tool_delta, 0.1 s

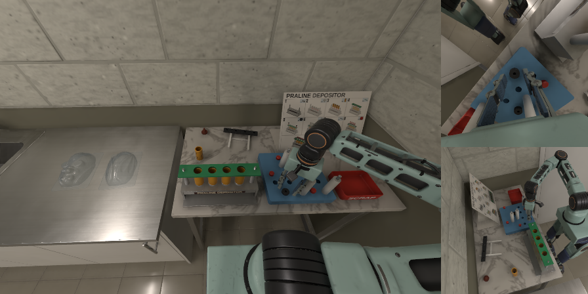R 264 567 310, 0 100 0, -86 0 52, 44. Base. Camera 647, 0 74 68, 100 0 0

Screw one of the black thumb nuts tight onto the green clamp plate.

R501501518500500500500
